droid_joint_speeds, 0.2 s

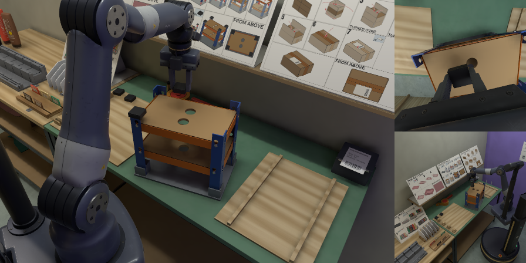R joints -33 30 70 0 80 -9, 466 265 315, 1 0 -100, 67 -74 0, 40. Torso joints 541. Base. Camera 39 -499 817, 43 66 -62, 85 -53 2

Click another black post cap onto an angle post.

[0.43, 0.22, -0.28, -0.02, 0.04, -0.19, 0.99, 0.000, 0.000, 0.000, 0.00]
